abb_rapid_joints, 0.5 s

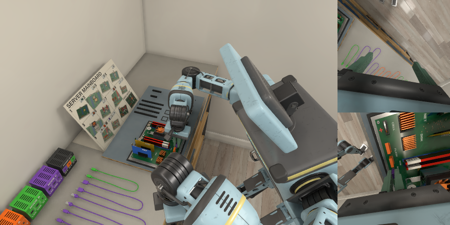R joints 108 55 -78 126 -93 96 10, 412 -228 56, 0 0 -100, 87 -49 0, 7. L joints 155 33 -103 83 119 -101 50, 525 200 299, 0 0 -100, 0 100 0, 110. Torso joints 377. Base. Camera 585 462 947, -14 -71 -69, -98 18 0
T_ROB_R: MoveAbsJ [108.5,54.8,-78.4,126.5,-93.5,95.9,10.2], vmax, fine, tool0;
T_ROB_R: g_MoveTo 6.7;
T_ROB_L: MoveAbsJ [154.8,33.3,-102.5,83.5,118.5,-101.1,49.7], vmax, fine, tool0;
T_ROB_L: g_MoveTo 110.0;
Set_torso [377.3];
Set_base [0.0,0.0,0.0];

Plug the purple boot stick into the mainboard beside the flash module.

T_ROB_R: MoveAbsJ [108.5,54.8,-78.3,126.5,-93.2,96.0,10.2], vmax, fine, tool0;
T_ROB_R: g_MoveTo 21.7;
Set_base [-0.1,-0.2,0.0];
